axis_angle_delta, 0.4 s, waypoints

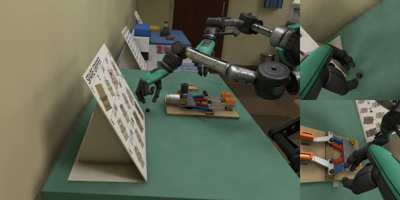R 501 -100 128, 0 -1 -100, 49 87 -1, 20, tips 16 30 124, 24 64 125, 6 65 125, -10 40 66, -22 39 60. L 734 60 51, 0 -1 -100, -99 -17 0, 25, tips 15 -27 124, 24 -67 125, 6 -67 125, -10 -40 66, -21 -39 60. Base. Camera 745 1142 446, -1 -94 -35, -100 -1 5

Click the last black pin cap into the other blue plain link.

right position: 0.0 0.0 0.0; rotation: -0.23 -0.08 -0.97 0.1; gripper: 2.0; thumb: 0.0 0.0 0.0; middle: 0.0 0.0 0.0; ring: 0.0 0.0 -0.1; little: 0.0 0.0 0.0
left position: 0.1 0.1 -3.3; rotation: 0.02 0.07 1.00 0.5; gripper: 2.5; thumb: 0.0 0.0 0.0; index: 0.0 0.0 0.0; middle: 0.0 0.0 0.0; ring: 0.0 0.0 0.0; little: 0.0 0.0 0.0
base: 0.0 0.0 0.0
